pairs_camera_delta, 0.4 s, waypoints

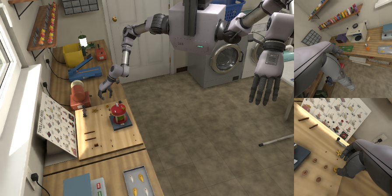R -296 -5 1754, 8 80 59, -96 22 -18, 34, tips 15 22 124, 23 72 125, 5 71 125, -11 40 66, -27 38 59. L 381 -25 826, 7 81 59, 48 -54 69, 96, tips 15 12 123, 26 -105 124, 5 -106 125, -16 -106 122, -40 -102 103. Base. Camera 1127, -7 -81 -59

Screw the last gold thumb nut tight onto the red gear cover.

R: position x=-7 y=+46 z=+55 rotation rx=-0.1 ry=-0.1 rz=+0.2 grip=+1 thumb thumb_x=+0 thumb_y=+0 thumb_z=+0 index index_x=+0 index_y=+0 index_z=+0 middle middle_x=+0 middle_y=+1 middle_z=+0 ring ring_x=+0 ring_y=+0 ring_z=+0 little little_x=+0 little_y=+0 little_z=+0 | L: position x=+0 y=+0 z=+0 rotation rx=+0.0 ry=+0.0 rz=+0.0 | base forward=+0 left=+0 turn_left=+0.0
